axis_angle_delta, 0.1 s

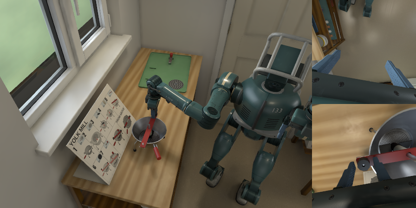R 348 -475 142, -1 0 -100, 93 36 -1, 44. L 386 157 401, 0 0 -100, 0 100 0, 110. Base. Camera 1069 30 1054, -60 -41 -69, -57 82 0

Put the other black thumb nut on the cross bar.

right position: 0.0 0.0 0.2; rotation: -0.53 0.85 -0.09 0.1
left position: 0.0 0.0 0.0
base: 0.0 0.0 0.0
